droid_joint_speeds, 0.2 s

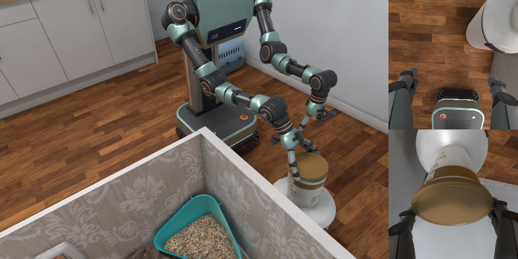R joints 39 -5 65 5 -64 -106, 755 -158 561, 62 17 -76, -29 96 -3, 126, tips 0 -76 145, 12 73 146, -12 72 146. L joints 43 -19 54 -14 -99 101, 609 64 510, 0 0 -100, 0 -100 0, 126, tips 0 75 145, 12 -74 147, -12 -74 147. Torso joints 380. Camera 1055 -756 1277, -65 36 -66, 55 83 -9

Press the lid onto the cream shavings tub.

[0.02, 0.00, -0.07, 0.00, 0.05, 0.00, 0.08, 0.000, 0.000, 0.000, 0.000, 0.000, 0.000, 0.000, 0.000, 0.000, 0.00, 0.00, 0.00, 0.00, 0.00, 0.00, 0.00, 0.000, 0.000, 0.000, 0.000, 0.000, 0.000, 0.000, 0.000, 0.000, 0.000]
